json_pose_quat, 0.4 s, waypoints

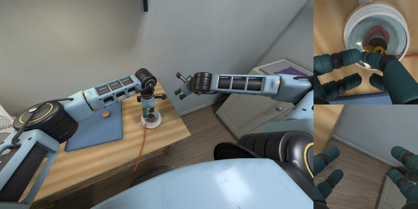R 482 -337 111, 62 -16 -76, 34 -82 45, 66, tips 19 -41 126, 19 41 125, -19 41 125, -19 -41 126. L 434 -105 65, 0 0 -100, -96 29 0, 0, tips 1 -2 132, 19 -13 106, -19 -13 106, -19 12 105. Base. Camera 122 -28 553, 56 -22 -80, -36 -93 0
{"right": {"position": [0.482, -0.337, 0.111], "rotation": [0.168, 0.907, 0.245, 0.299], "gripper": 0.066, "thumb": [0.019, -0.041, 0.126], "index": [0.019, 0.041, 0.125], "middle": [-0.019, 0.041, 0.125], "ring": [-0.019, -0.041, 0.126]}, "left": {"position": [0.434, -0.105, 0.065], "rotation": [0.002, 0.595, -0.804, 0.001], "gripper": 0.000, "thumb": [0.001, -0.002, 0.132], "index": [0.019, -0.013, 0.106], "middle": [-0.019, -0.013, 0.106], "ring": [-0.019, 0.012, 0.105]}, "base": [0.000, 0.000, 0.000]}

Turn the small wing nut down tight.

{"right": {"thumb": [0.019, -0.042, 0.125], "index": [0.019, 0.042, 0.126], "middle": [-0.019, 0.042, 0.126], "ring": [-0.019, -0.042, 0.125]}, "left": {"position": [0.432, -0.116, 0.067], "rotation": [0.002, 0.595, -0.804, 0.002], "thumb": [0.001, -0.004, 0.131], "index": [0.019, -0.013, 0.105]}}
